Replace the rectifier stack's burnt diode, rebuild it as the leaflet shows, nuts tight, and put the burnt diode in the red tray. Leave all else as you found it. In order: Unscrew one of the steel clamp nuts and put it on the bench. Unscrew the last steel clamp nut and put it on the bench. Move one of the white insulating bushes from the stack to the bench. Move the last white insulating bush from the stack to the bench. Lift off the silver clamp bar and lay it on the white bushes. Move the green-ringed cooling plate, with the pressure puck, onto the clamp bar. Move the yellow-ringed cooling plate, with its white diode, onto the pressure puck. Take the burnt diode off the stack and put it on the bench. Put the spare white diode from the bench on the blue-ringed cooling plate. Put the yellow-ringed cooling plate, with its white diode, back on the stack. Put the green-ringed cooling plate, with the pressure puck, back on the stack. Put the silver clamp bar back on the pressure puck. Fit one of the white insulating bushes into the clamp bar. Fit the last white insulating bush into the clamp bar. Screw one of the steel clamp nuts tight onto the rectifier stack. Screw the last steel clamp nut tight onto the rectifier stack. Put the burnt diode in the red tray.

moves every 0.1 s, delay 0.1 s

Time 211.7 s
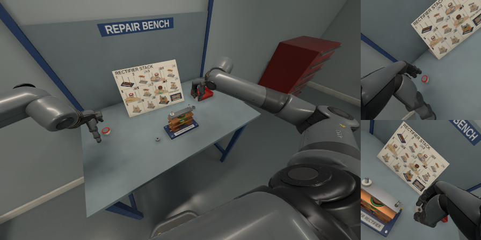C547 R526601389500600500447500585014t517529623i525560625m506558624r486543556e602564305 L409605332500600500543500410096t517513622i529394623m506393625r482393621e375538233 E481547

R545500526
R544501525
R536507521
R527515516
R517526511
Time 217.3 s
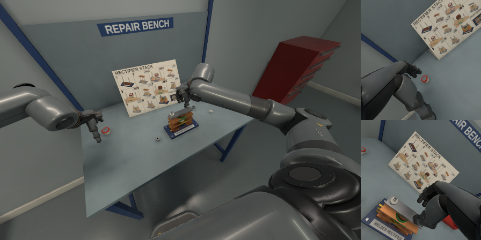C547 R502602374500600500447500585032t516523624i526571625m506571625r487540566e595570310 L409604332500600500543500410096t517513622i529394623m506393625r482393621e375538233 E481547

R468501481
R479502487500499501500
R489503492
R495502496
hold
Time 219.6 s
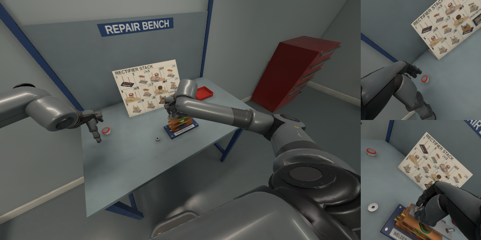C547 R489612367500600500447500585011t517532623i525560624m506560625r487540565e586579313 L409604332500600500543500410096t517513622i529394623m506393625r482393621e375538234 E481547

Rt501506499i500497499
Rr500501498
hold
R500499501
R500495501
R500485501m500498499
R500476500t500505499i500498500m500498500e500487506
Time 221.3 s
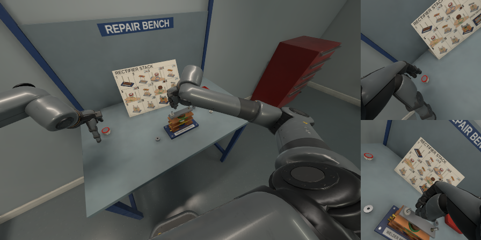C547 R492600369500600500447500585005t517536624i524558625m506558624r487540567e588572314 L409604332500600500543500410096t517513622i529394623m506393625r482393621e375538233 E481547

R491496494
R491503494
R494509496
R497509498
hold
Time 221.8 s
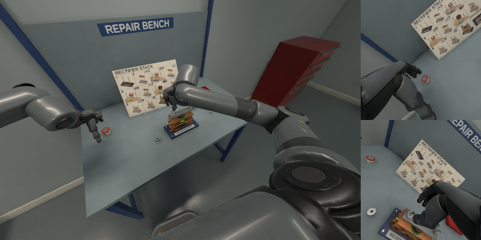C547 R489600366500600500447500585032t516523624i526571625m506571624r487540567e586573315 L409604332500600500543500410096t517513622i529394623m506393625r482393621e375538233 E481547

hold
hold
hold
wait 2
R501512500501500499500t500505500i500497500m500497500
R501523500t500506500i500495500m500495500
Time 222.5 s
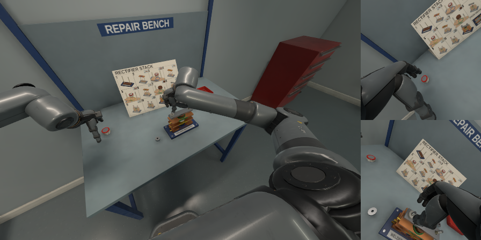C547 R489601366500600500447500585032t516523624i526571625m506571624r487540567e585574315 L409604332500600500543500410096t517513622i529394623m506393625r482393621e375538233 E481547

R500527500t500506500
R500523501t500505500i500495500m500495500
R500514500t500505500i500495500m500495500
R500505499t501500500i500495500m500495500
Rt501500499i500495500m500495500
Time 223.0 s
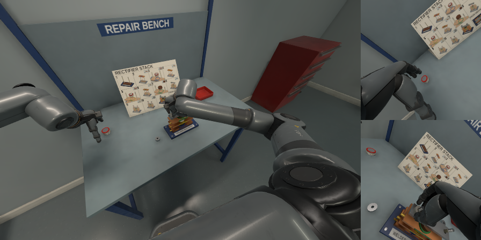C547 R489612366501600500447500585019t516529624i525564625m506564624r487540567e586578313 L409604332500600500543500410096t517513622i529394623m506393625r482393621e375538233 E481547

Ri500499500m500495500
Rm500495500
Rt500503499i500498499m500500499
Rt501509499i500495499m500499499r500500498
Rr500500497
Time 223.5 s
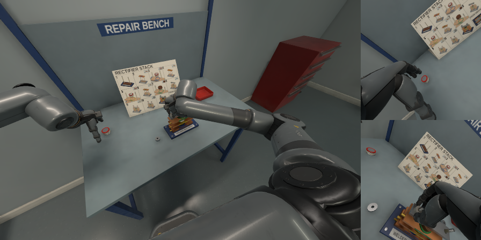C547 R489613366501600501447500585016t517528623i525562625m506559625r487540567e586579313 L409604332500600500543500410096t517513622i529394623m506393625r482393621e375538233 E481547

Rt501510498i500495499m500496499r500500497
Ri500494498m500496498r500500497
Rt501510497i499492498m500495498r500500497
Rm500495498r500500497
Rt501511497r500500497
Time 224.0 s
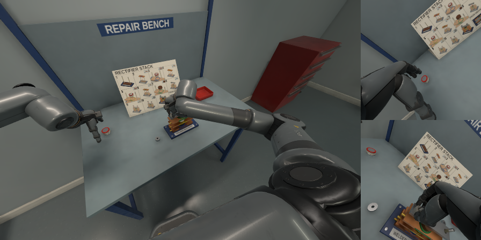C547 R489613366501600500447500585014t517530624i525561625m506559624r487540562e586579313 L409604332500600500543500410096t517513622i529394623m506393625r482393621e375538233 E481547

R500500500r500500497
R500498500
R500494500t501512497r500501498
R500484500m500495498
R500475500r500501499
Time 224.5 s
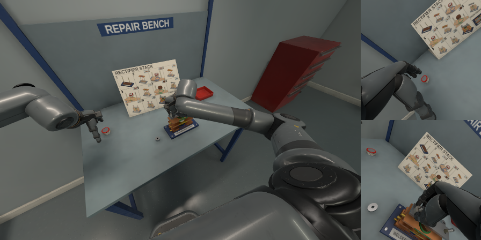C547 R489611366501600500447500585014t516530623i525561625m506559624r487541558e586577313 L409604332500600500543500410096t517513622i529394623m506393625r482393621e375538233 E481547

R502475501i499492497r500501499
R507480504t502513497r500501499
R517488510r500501499
R527495516m500495498e519488492
R537499522t502514496
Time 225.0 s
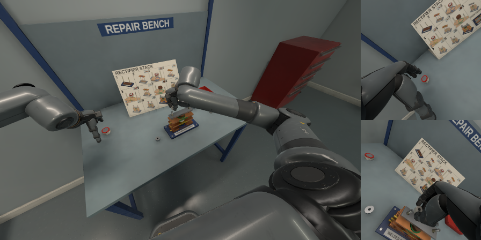C547 R492601369501600501447500585013t516530624i525561625m506559624r486542556e588574314 L409604332500600500543500410096t517513622i529394623m506393625r482393621e375538233 E481547

R545500526
R548499528
R549499529
R549499529
R547500528
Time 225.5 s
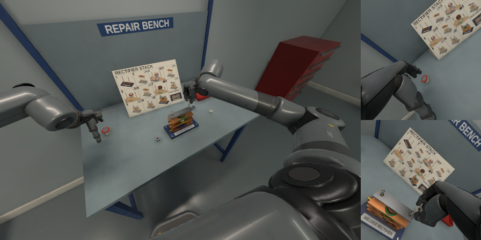C547 R515601382500600500447500585013t517530624i525561625m506559624r486543556e599567307 L409604332500600500543500410096t517513622i529394623m506393625r482393621e375538233 E481547

R541505524501500499500
R533511519
R523522513
R514532509
R506544504
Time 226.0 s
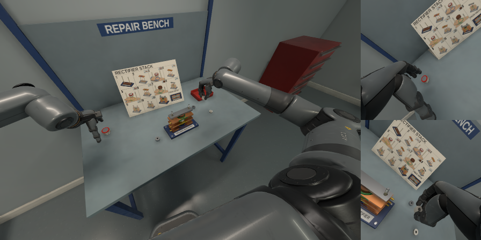C547 R535606394501600501447500585013t517530624i525561625m506559624r486543556e604565303 L409604332500600500543500410096t517513622i529394623m506393625r482393621e375538233 E481547

R502551502e497518497
R501555501
R500553501
R500544500
R500533499
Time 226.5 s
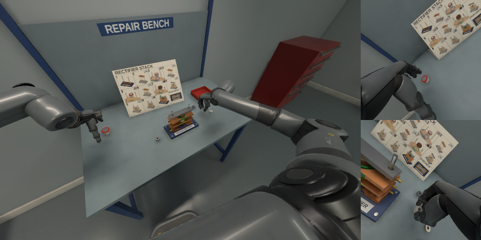C547 R537635395501600500447500585013t517530624i525561625m506559624r486543556e600577301 L409604332500600500543500410096t517513622i529394623m506393625r482393621e375538233 E481547

R500518499
hold
hold
hold
hold
hold
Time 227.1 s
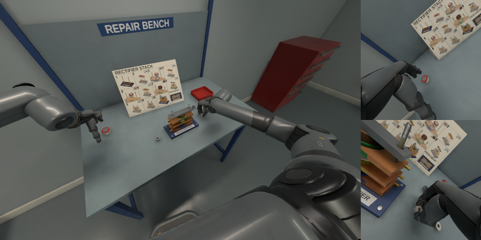C547 R537641395501600501447500585013t517530624i525561625m506559624r486543556e600579301 L409604332500600500543500410096t517513622i529394623m506393625r482393621e375538233 E481547

R500499501
hold
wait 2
R500501499500500501500
R500503499500500502500
R500504499499500502500
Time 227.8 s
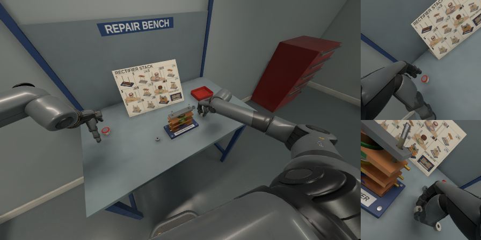C547 R537641395500600501447499585013t517530624i525561625m506559624r486543556e600579301 L409604332500600500543500410096t517513622i529394623m506393625r482393621e375538233 E481547

R500505499499500502500
R499506499
R499506500
R500505500
R500505500
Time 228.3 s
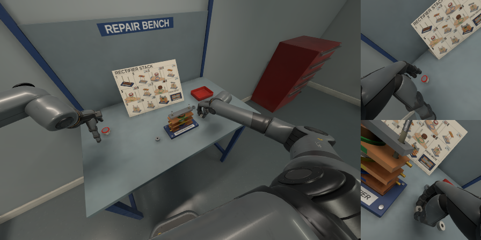C547 R537644395498600500447499585013t517530624i525561625m506559624r486543556e599580300 L409604332500600500543500410096t517513622i529394623m506393625r482393621e375538233 E481547

R500500500
hold
R500500500
hold
hold
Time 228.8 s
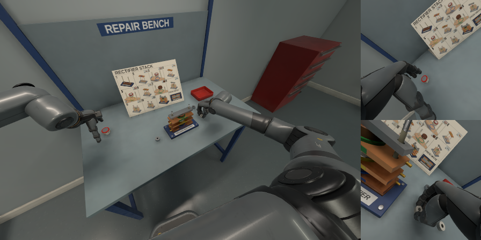C547 R537644395498600500447499585013t517530624i525561625m506559624r486543556e599580300 L409604332500600500543500410096t517513622i529394623m506393625r482393621e375538233 E481547

hold
R500501500t501508498i500494498m500497499
Rt500501500i500499500m500499500
Rt500499500i500501500m500501500
R500500500t500499500i500502500m500502500
Rt500498500i500502500m500502500
R500497500t500498500i500503500m500503500
R500486499t500494500i501507500m500509500r500499503
R500474499t500489500i501512500m500514500r500499505
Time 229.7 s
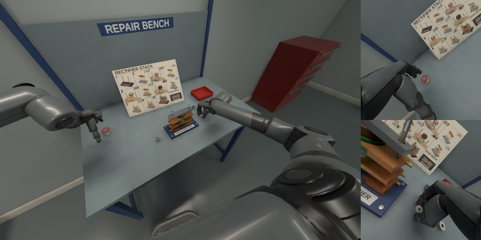C547 R537644395498600500447499585019t517527624i525564625m506561625r486543556e599580300 L409604332500600500543500410096t517513622i529394623m506393625r482393621e375538233 E481547

R500462500i501511500m500513500r500499505
R500453500r500499506
R499449499r500499505
R497449497r500499504
R491453494
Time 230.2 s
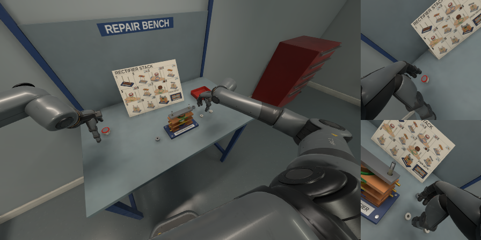C547 R537623395498600500447499585044t516517624i526577625m506577625r487541564e603572301 L409604332500600500543500410096t517513622i529394623m506393625r482393621e375538233 E481547

R484460491r500500501
R476468486
R470476482
R463485478500500499500
R458493476
